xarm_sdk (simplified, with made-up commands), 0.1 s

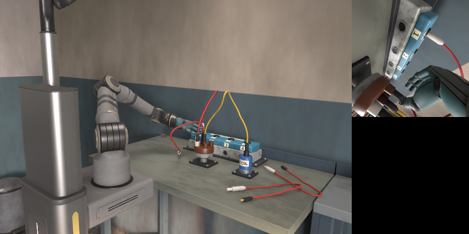R 518 -43 129, -24 -94 -25, 97 -24 0, 20, tips 13 23 105, 18 56 105, 3 56 105. Base. Camera -560 -801 463, 76 62 -19, 64 -77 1
arm.set_servo_cartesian([518.4, -43.1, 129.2, -179.2, 75.4, 76.7])
arm.set_gripper_position(216)
arm.move_thumb(12.6, 22.8, 104.7)
arm.move_index(17.7, 55.6, 105.0)
arm.move_middle(3.5, 56.1, 105.4)
base.move(0.0, 0.0, 0.0)

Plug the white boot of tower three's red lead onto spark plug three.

arm.set_servo_cartesian([519.6, -22.3, 129.6, -186.1, 64.7, 64.6])
arm.set_gripper_position(313)
arm.move_thumb(12.6, 17.8, 104.7)
arm.move_index(17.8, 60.6, 105.0)
arm.move_middle(3.5, 60.1, 105.4)
base.move(-0.1, -0.1, 0.0)
